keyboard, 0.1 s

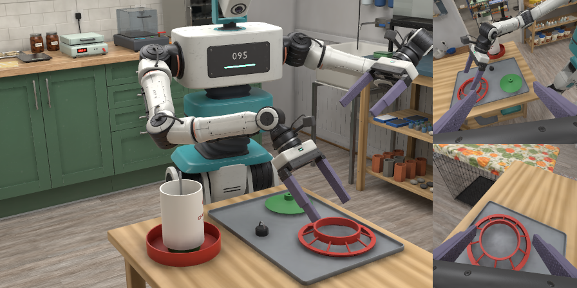R 254 616 1339, 51 73 -45, -66 -1 -75, 128. L 378 442 1611, -72 60 -34, -39 4 92, 128. Base. Camera 708, -1 32 95, 100 3 0

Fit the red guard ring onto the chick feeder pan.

R> d3 f4
